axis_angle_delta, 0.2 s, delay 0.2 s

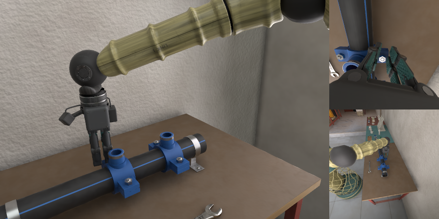R 840 39 99, 0 0 -100, 98 -20 0, 24. Camera 250 182 453, 80 -46 -37, -51 -86 -4

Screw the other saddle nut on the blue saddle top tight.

position: -0.4 0.1 -0.2; rotation: 0.00 0.00 1.00 14.5; gripper: 0.9
